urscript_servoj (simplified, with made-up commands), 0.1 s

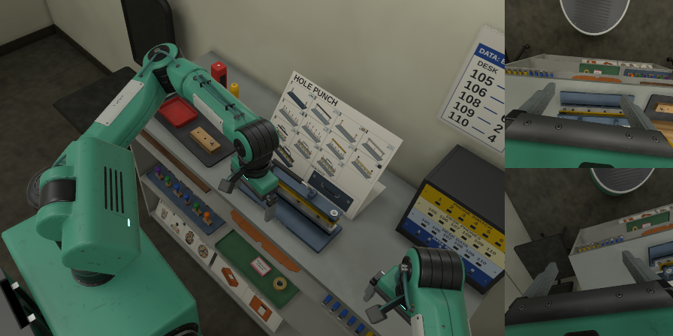R joints 141 70 -121 119 -67 98 -134, 445 -371 338, 0 0 -100, 0 100 0, 110. L joints 102 24 -80 117 107 -98 95, 424 25 309, 0 0 -100, 0 100 0, 110. Torso joints 638. Base. Camera 29 -410 1151, 42 47 -78, 77 -63 3
right: servoj([2.4648, 1.2211, -2.1135, 2.0782, -1.1758, 1.7058, -2.3381])
right: rq_move(0)
left: servoj([1.7823, 0.4124, -1.3911, 2.0389, 1.8654, -1.7151, 1.6657])
left: rq_move(0)
set_torso([0.638])
set_base([0.000, 0.000, 0.0000])

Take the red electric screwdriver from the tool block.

set_base([0.000, 0.000, 0.0003])
